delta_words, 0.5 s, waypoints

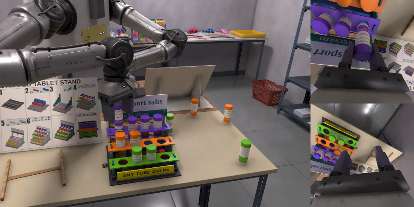R -100 334 652, 0 100 0, -63 0 -78, 60. L -148 451 945, -4 99 17, -97 0 -23, 40. Base. Camera 695, 1 42 91, 100 -2 0

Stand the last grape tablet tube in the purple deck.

R right 0 L right 1 down 14 away 2 tipaway 0 close 6 B500500500
